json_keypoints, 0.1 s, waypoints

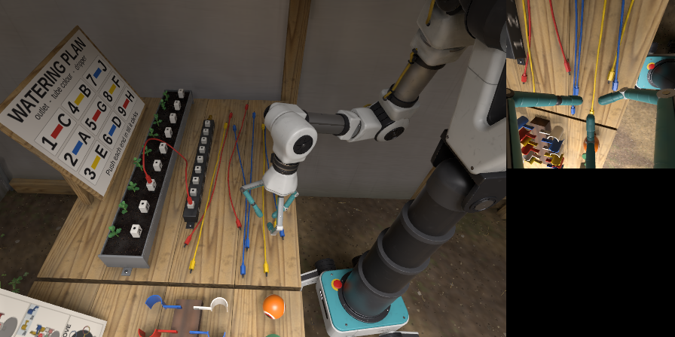R 388 -79 70, 20 17 -97, -86 51 -9, 30, tips 0 -22 167, 18 11 167, -19 11 167. Base. Camera 473 331 786, -8 -65 -76, -99 11 1
{"arm": {"points": [364.1, -99.3, 185.5, 409.5, -91.8, 71.8, 366.3, -66.1, 67.4], "thumb": [0.0, -21.7, 167.2], "index": [18.4, 10.8, 167.2], "middle": [-18.9, 10.9, 167.3]}, "base": [0.0, 0.0, 0.000]}

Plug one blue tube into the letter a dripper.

{"arm": {"points": [354.4, -81.5, 172.7, 385.5, -89.3, 54.4, 350.7, -52.8, 53.6], "thumb": [0.0, -21.8, 167.2], "index": [17.5, 10.0, 167.0], "middle": [-19.0, 10.9, 167.3]}, "base": [0.0, 0.4, 0.000]}
